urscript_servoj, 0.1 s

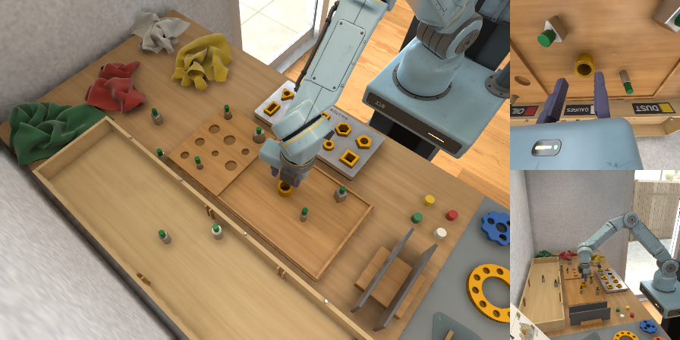R joints 16 40 19 91 -32 62 -20, 614 -34 72, -1 0 -100, -20 98 0, 42. Torso joints 455. Base. Camera 918 157 737, -35 -36 -87, -68 73 -3
servoj([0.2753, 0.6936, 0.3316, 1.5869, -0.5526, 1.0741, -0.3418])
rq_move(107)
set_torso([0.455])
set_base([0.000, 0.000, 0.0000])

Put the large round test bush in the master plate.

servoj([0.2672, 0.7171, 0.3257, 1.5795, -0.5535, 1.0494, -0.3294])
